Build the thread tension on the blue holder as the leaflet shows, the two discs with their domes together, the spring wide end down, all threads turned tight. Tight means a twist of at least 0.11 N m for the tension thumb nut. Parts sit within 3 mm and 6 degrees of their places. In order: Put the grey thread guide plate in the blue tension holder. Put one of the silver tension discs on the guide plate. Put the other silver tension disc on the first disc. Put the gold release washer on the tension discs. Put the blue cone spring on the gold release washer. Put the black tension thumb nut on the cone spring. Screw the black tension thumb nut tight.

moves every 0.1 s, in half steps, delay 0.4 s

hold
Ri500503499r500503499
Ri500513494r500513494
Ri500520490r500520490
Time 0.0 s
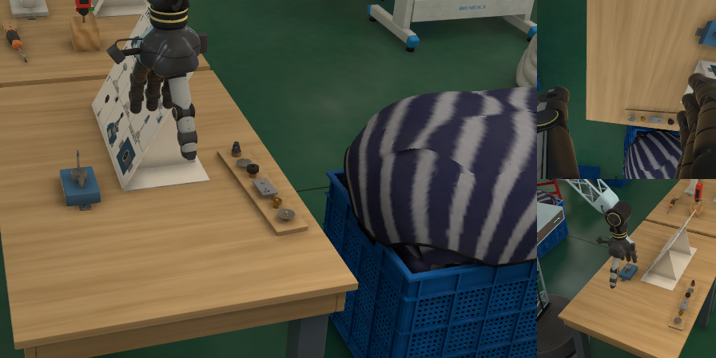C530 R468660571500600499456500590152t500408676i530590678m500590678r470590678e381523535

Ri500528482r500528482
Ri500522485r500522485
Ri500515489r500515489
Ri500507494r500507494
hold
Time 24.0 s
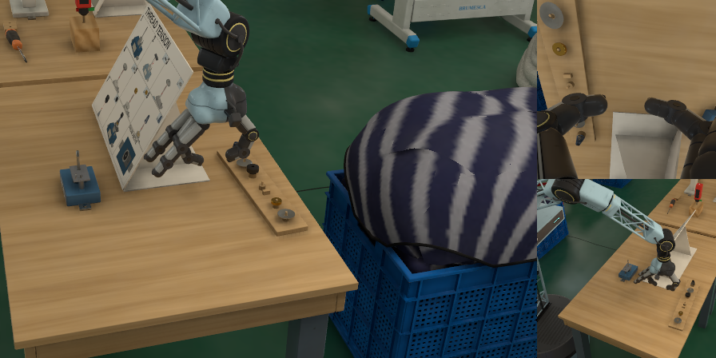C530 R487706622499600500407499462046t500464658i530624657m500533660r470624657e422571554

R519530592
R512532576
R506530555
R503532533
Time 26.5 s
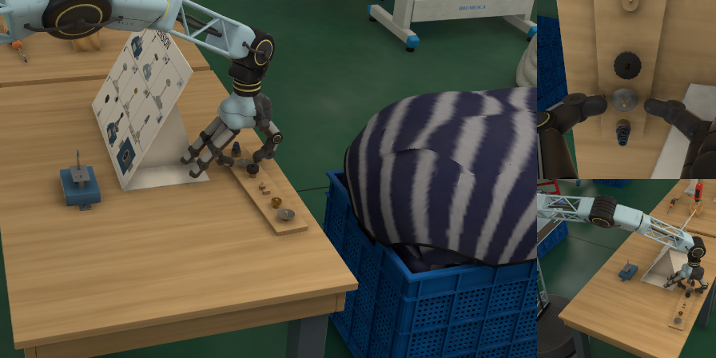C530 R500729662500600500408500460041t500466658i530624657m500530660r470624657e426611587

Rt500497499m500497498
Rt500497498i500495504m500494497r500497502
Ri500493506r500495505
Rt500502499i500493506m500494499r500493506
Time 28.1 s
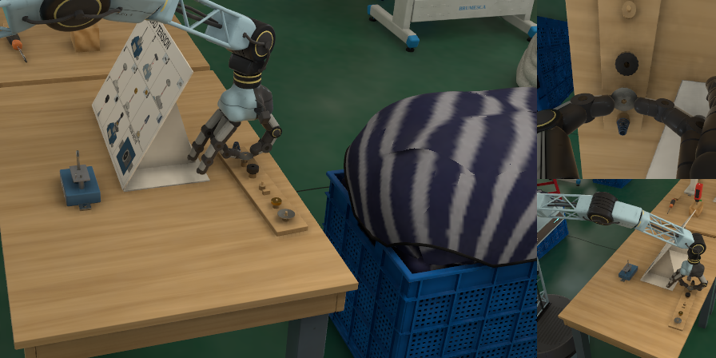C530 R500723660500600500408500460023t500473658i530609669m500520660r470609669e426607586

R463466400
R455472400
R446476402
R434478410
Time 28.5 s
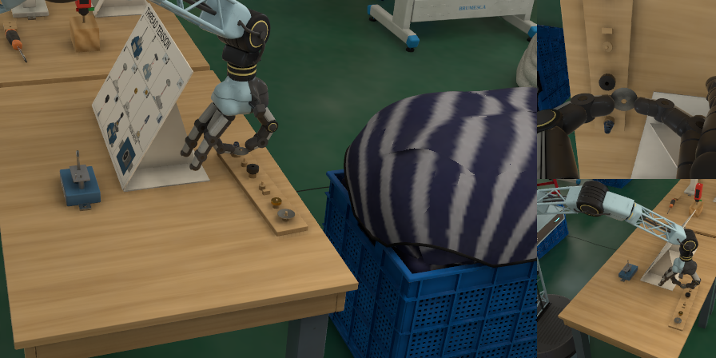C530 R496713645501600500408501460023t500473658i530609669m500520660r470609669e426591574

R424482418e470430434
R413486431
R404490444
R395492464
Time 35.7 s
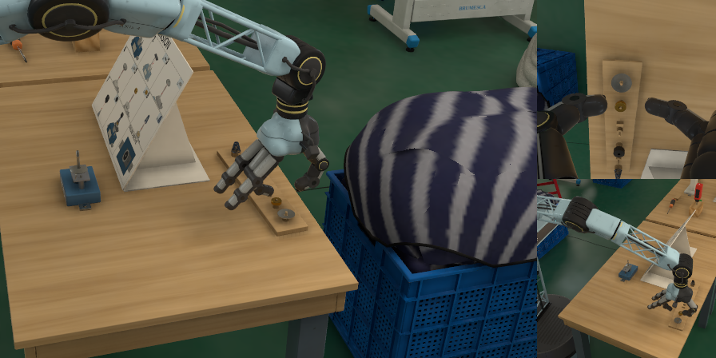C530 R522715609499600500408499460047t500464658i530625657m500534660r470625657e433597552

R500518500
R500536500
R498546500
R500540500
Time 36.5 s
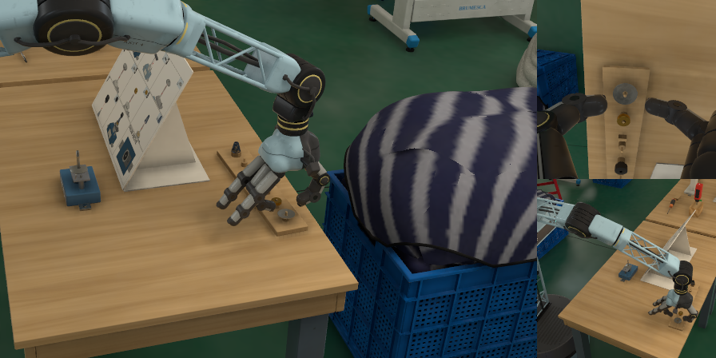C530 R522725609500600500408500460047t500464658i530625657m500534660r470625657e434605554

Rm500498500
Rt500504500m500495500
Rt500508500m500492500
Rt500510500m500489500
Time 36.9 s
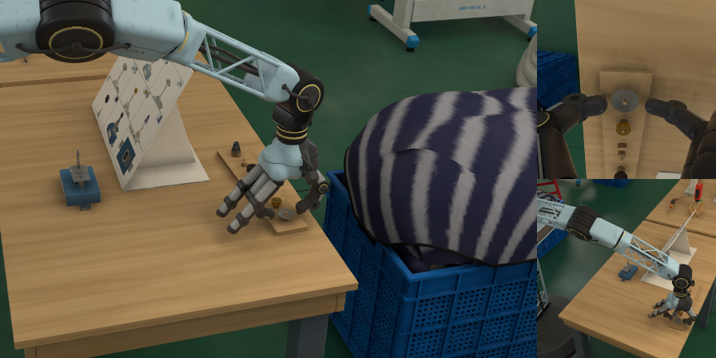C530 R522728609500600500408500460046t500464658i530625657m500533660r470625657e435607554

Rt500511500m500488500
Rt500510500m500495500
Rt500497500m500499499
Rt500498498i500498501m500496497r500497502
Rt500498498i500495504m500495497r500494505
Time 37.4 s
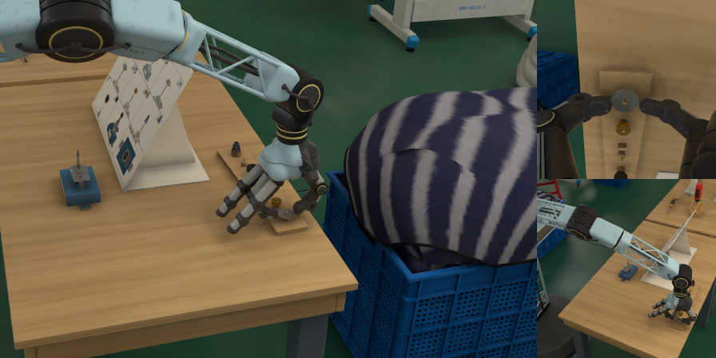C530 R522728609500600500408500460030t500471658i530625657m500525660r470625657e435607554

Rt500502499i500494505m500495499r500493506
Ri500492506r500494505
Rt500504499i500492506m500495499r500492506
Rt500505499i500492506m500493498r500492506
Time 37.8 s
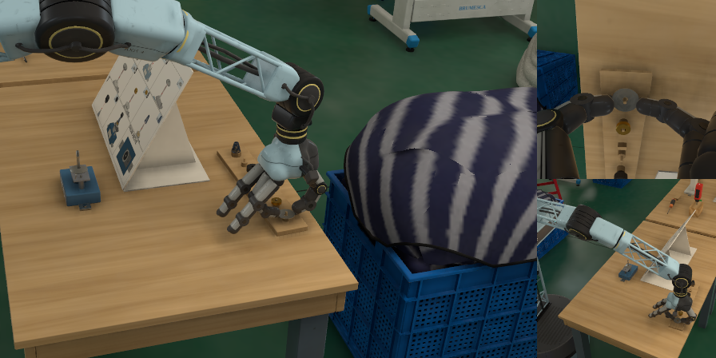C530 R522728609500600500408500460027t500472657i530622659m500521659r470622659e435607554

R500500500i500492505r500492505
R500492500t500506498i500492505m500492497r500492505
R500484500i500492505r500492505
R498472500i500492505r500492505
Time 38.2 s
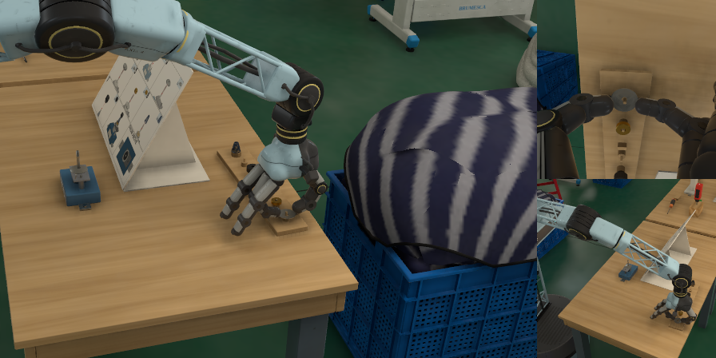C530 R522727609500600500408500460026t500472658i530614665m500521659r470615665e435607554

R494464499t500505498i500492505r500492505
R484456498i500493504r500492504
R467448499
R443446500
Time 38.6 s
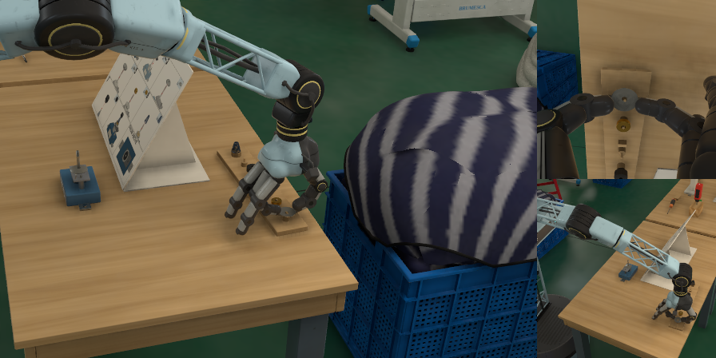C530 R522725609500600500408500460026t500472658i530605671m500521660r470605671e435606554

R422450501r500497501
R407458502
R400466507
R395474510
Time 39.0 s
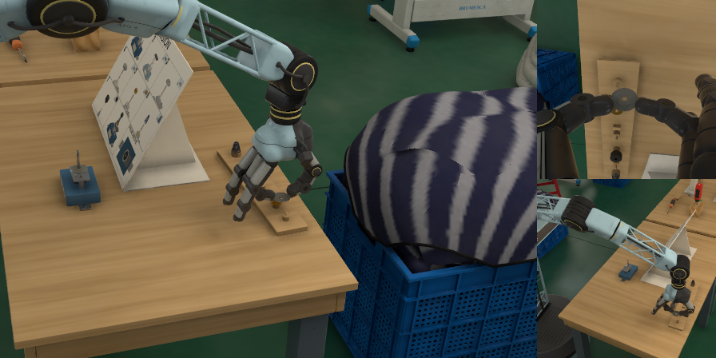C530 R518716609501600500408501460026t500472658i530598675m500521660r470597675e433596551

R395480512
R395484514
R394488515
R393492519
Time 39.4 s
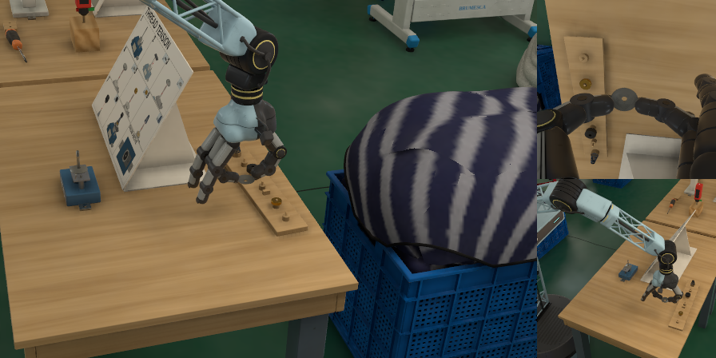C530 R498708609501600500408501460025t500472658i530597676m500521660r470594676e426576546

R395492522
R396494524
R396496526
R396498526
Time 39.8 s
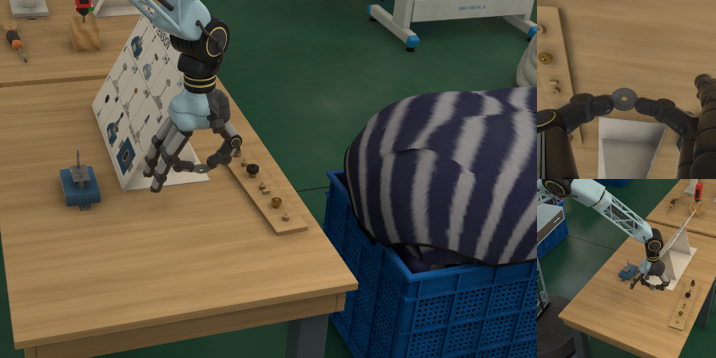C530 R476704611501600500408501460025t500472658i530597676m500521660r470594676e417561546

R397498530
R399500533
R400502535
R402504536
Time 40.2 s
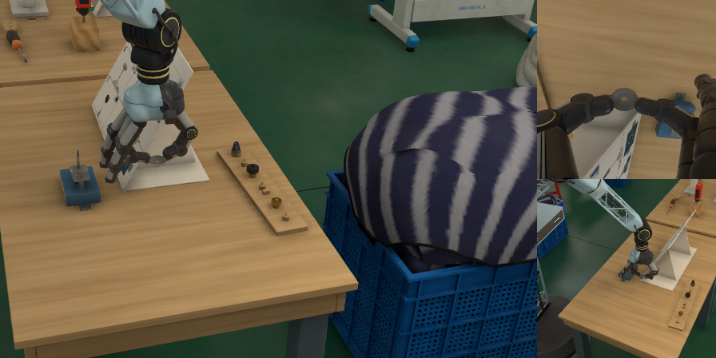C530 R451703617501600500408501460025t500472658i530597676m500521660r470594676e407548552

R408506535500500502500
R421508532
R438508529
R456510521
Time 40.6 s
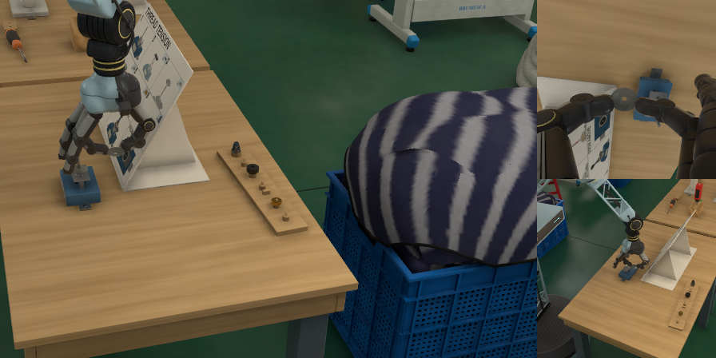C530 R429704623501600500408501460025t500472658i530597676m500521660r470594676e400542561

R470512514
R484508507
hold
hold
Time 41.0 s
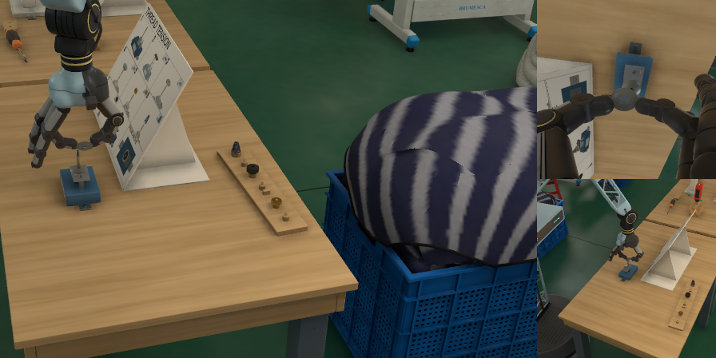C530 R415706629501600500408501460025t500472658i530597676m500521660r470594676e395540569

R500500500
hold
R500504502
R500506502
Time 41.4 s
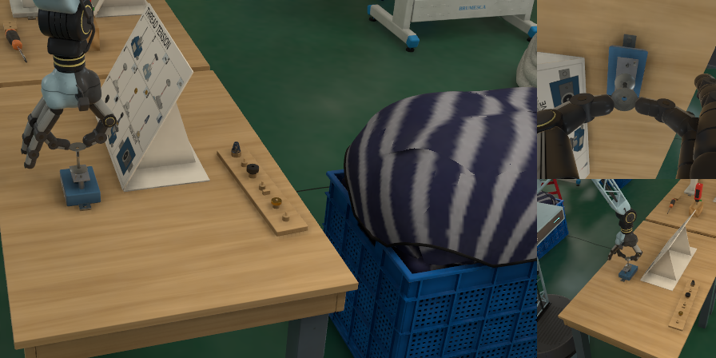C530 R413707630500600500408500460025t500472658i530597676m500521660r470594676e395540570

R500508502
R500508500
R500508500
R500508500
hold
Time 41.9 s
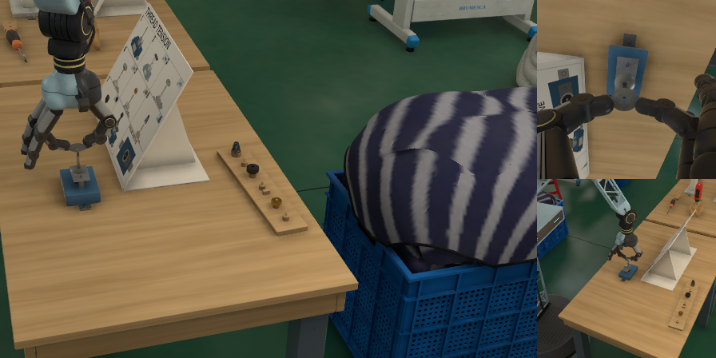C530 R413708630500600500408500460025t500472658i530597676m500521660r470594676e395541571

R500502500
hold
hold
R500490500
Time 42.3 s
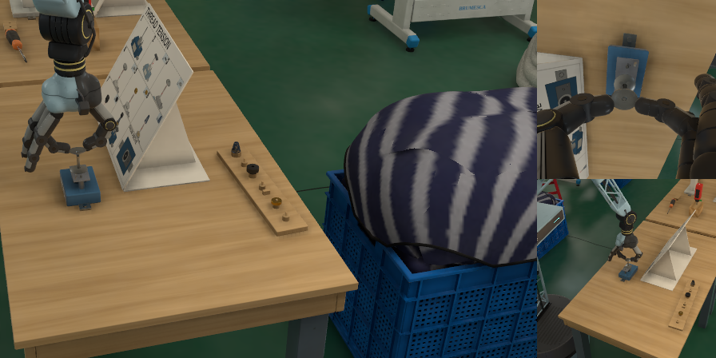C530 R413709630500600500408500460025t500472658i530597676m500521660r470594676e396542572

R500484500
R500486500
hold
hold
hold
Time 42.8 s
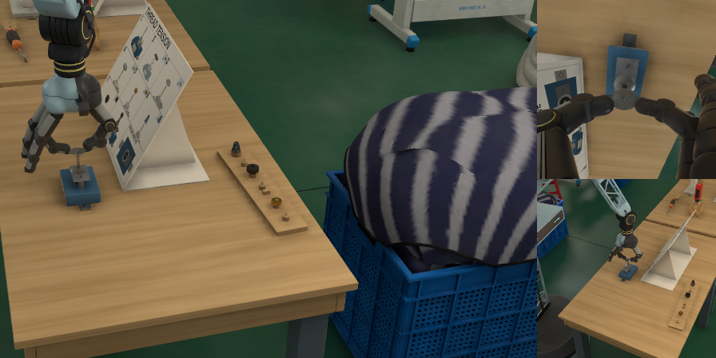C530 R413709630500600500408500460025t500472658i530597676m500521660r470594676e396541572

R500504500
R500508500
R500510500
R500508498
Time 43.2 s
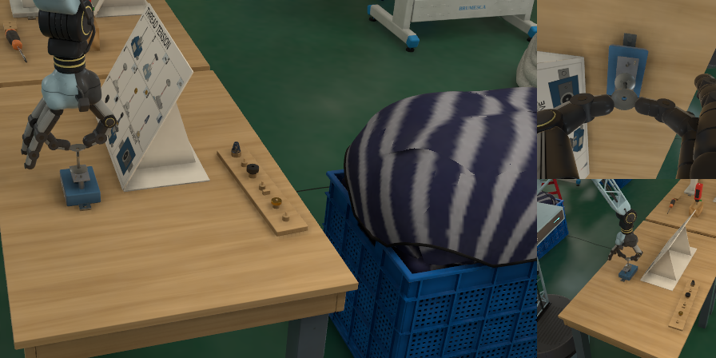C530 R413707630500600500408500460025t500472658i530597676m500521660r470594676e395540571

hold
R500502500
hold
hold
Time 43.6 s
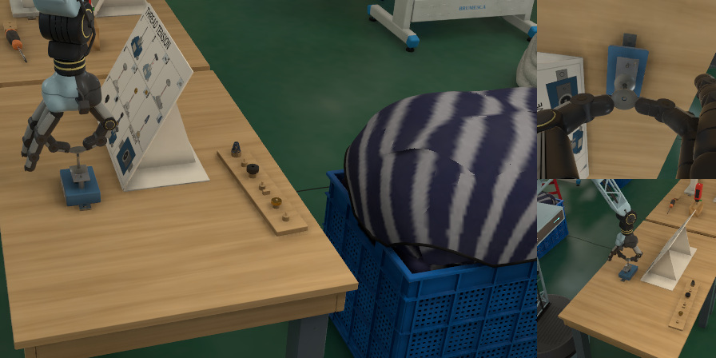C530 R413709630500600500408500460025t500472658i530597676m500521660r470594676e396541572

R500518500
R500536500
R500542500
R500534500t500504498i500499500m500494497
R500520500t500501499m500498499
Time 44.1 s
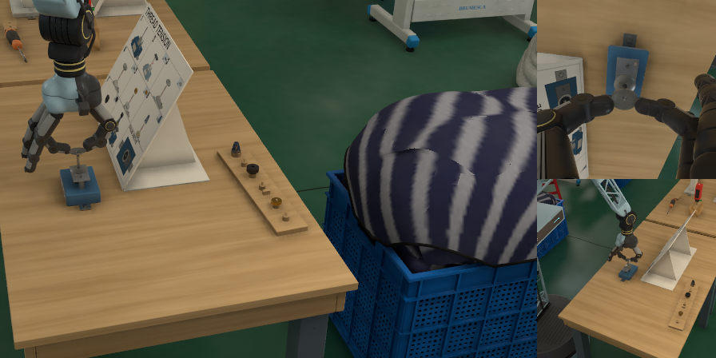C530 R413709630500600500408500460025t500472658i530597676m500521660r470594676e396542572

R500510500t500499500i500501500m500501500
Ri500501500
Rt500498500m500501500
Rm500502500
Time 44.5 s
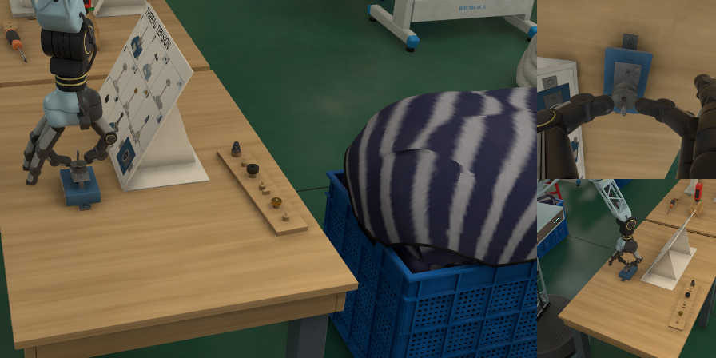C530 R413717630500600500408500460025t500472658i530597676m500521660r470594676e399546576

Rt500496500m500504500
Rt500494500i500509495m500508500r500510495
R500498500t500493500i500515491m500510500r500517491
R500484500t500496500i500520487r500517491
R500468500t500497500i500520485m500498500r500523484
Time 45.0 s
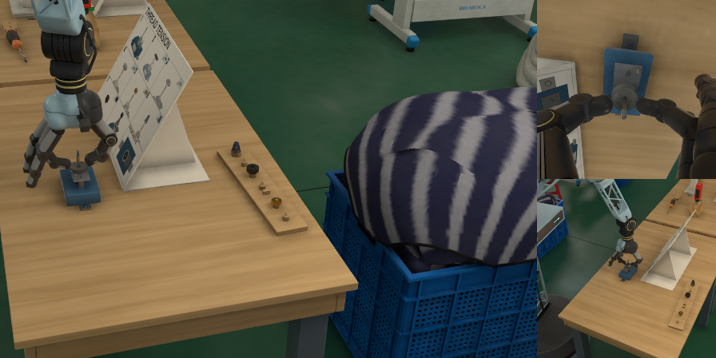C530 R413718630500600500408500460028t500471658i530598676m500522660r470594676e399547577

R503450497t500502500r500516488
R510442490
R539454472m500498500
R568474454t500504500
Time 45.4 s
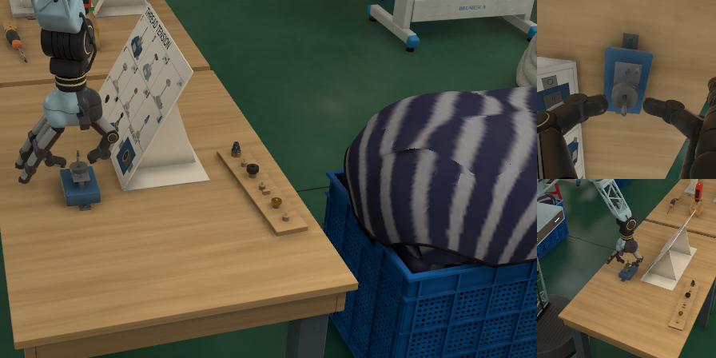C530 R413715630500600500408500460043t500465658i530617664m500531660r470614666e398545575

R589488448t500502500m500499500
R595494449t500503499i500497503m500496498r500497503
R596496456t500502500i500501500m500500501r500501499
R599498460i500499500m500499500r500500499
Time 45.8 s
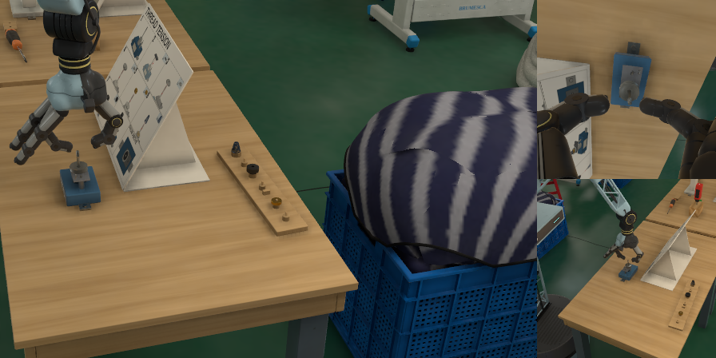C530 R419706626501600500408500460037t500467658i530624657m500527660r470624657e396540568

R604498466t500502500i500501499m500502501r500501499
R605500470t500502500i500502498r500503497
R603500478i500503497r500503497
R604502482t500501500i500504496r500504496
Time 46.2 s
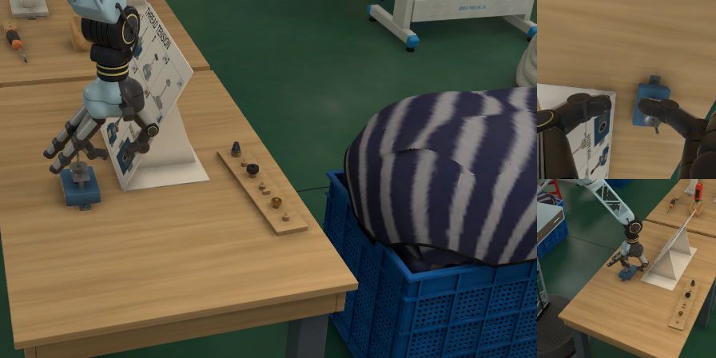C530 R439704617500600500408500460032t500469657i530624658m500525660r470623658e403544555

R605504488
R608506493
R607506499i500503497
R605508505
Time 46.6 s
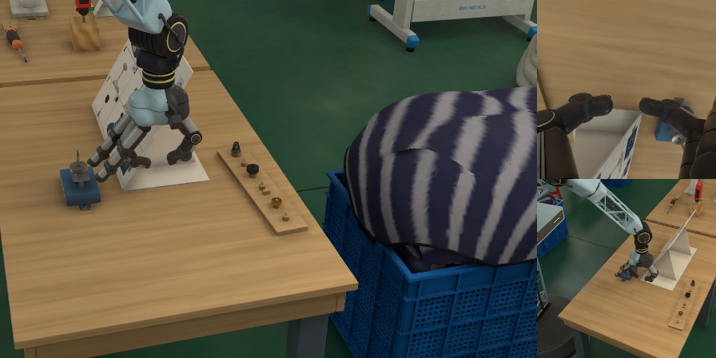C530 R464704611499600500408499460032t500471658i530621660m500526660r470621660e413555546

R606512511
R605514517
R600518522i500503497
R592522527
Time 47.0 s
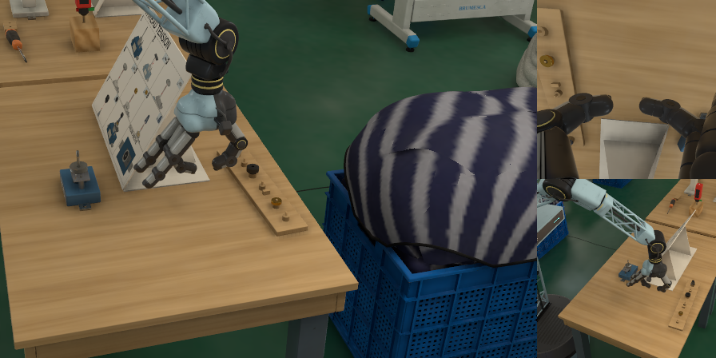C530 R484705611499600500408499460032t500471658i530621660m500526660r470621660e420564545

R578528527
R562530526i500503497
R541530519
R524530513i500503497
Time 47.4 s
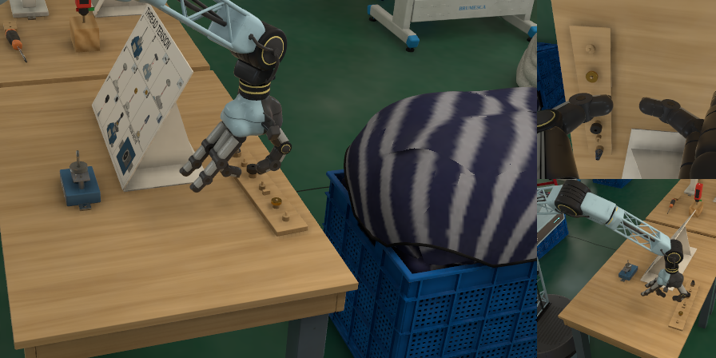C530 R508709616499600500408499460032t500471658i530620661m500526660r470621660e429585552

R511520506i500506494
hold
hold
hold
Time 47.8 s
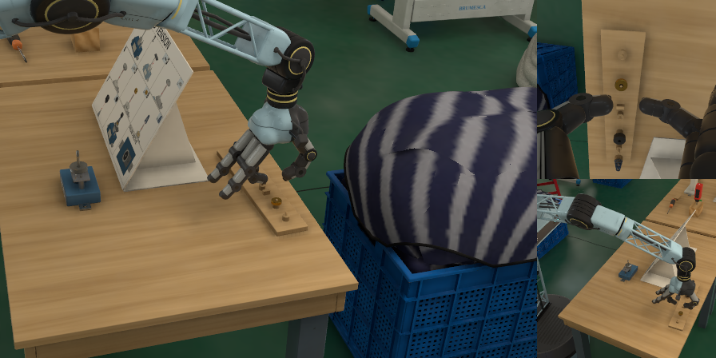C530 R517715619499600500408499460032t500471658i530618663m500526660r470621660e432597557

R498518502
R498534502
R498544502
R500540500
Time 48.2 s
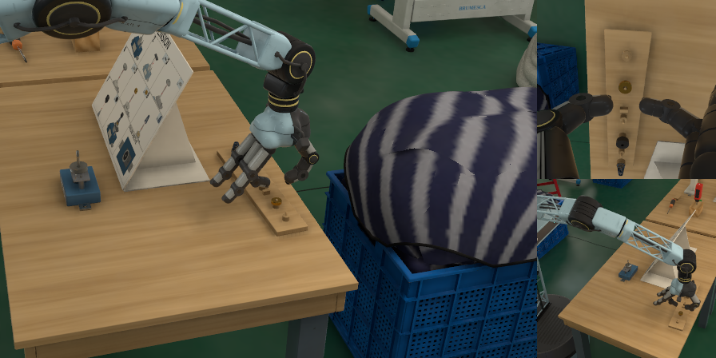C530 R518717620500600500408500460032t500471658i530619662m500526660r470621660e432599559

R500530500
R500520502
hold
hold
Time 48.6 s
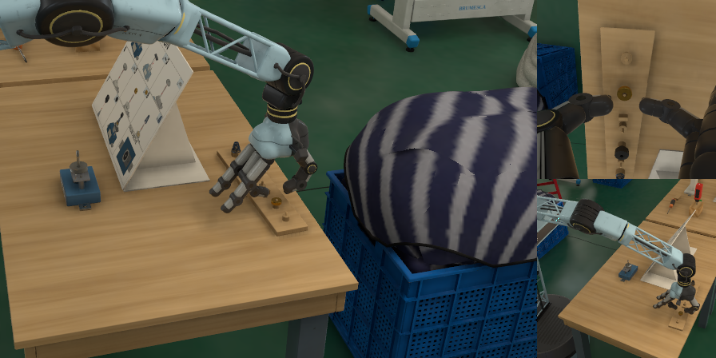C530 R517724620500600500408500460032t500471658i530619662m500526660r470621660e433603560

Rt500502500m500498500r500503497
Rt500505500m500495500
hold
Rt500504500m500495500r500504496
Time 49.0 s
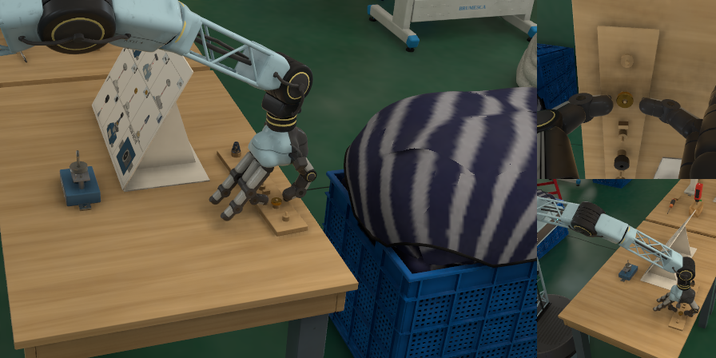C530 R517727620500600500408500460032t500471658i530619662m500526660r470621660e434606560

Rt500503500m500495500
Rt500503500m500495500
Rt500503500m500495500
Rt500504500m500495500
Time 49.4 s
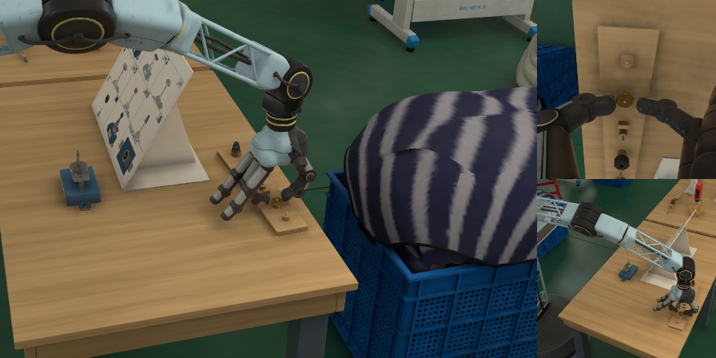C530 R517727620500600500408500460023t500475658i530619662m500522660r470620661e433606560

Rt500504500m500495500
Rt500504500m500495500
Rt500501498i500505495m500497498r500504496
Rt500502497i500503498m500494496r500501499
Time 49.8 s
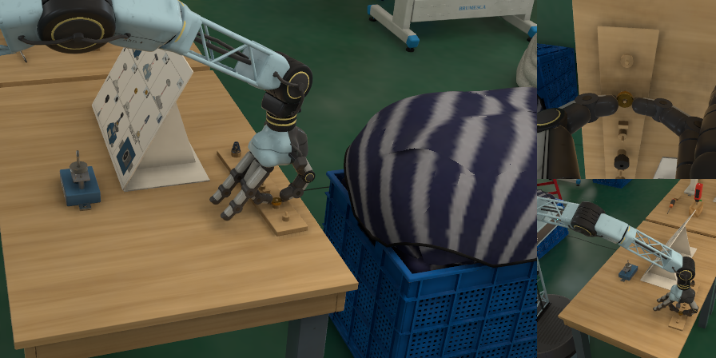C530 R517727620500600500408500460016t500478658i530619662m500517660r470620661e433606560

Rt500504497i500498502m500492495r500497502
Ri500494504r500494505
Rt500506497i500492506m500492496r500494505
Ri500492506r500496503
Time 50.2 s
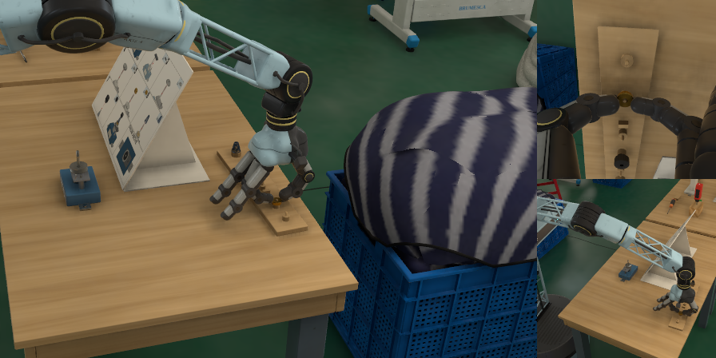C530 R517727620500600500408500460014t500478658i530619662m500515660r470619662e433606560

Ri500492505r500497502
hold
R500492500r500498501
R500482500i500494503r500498501
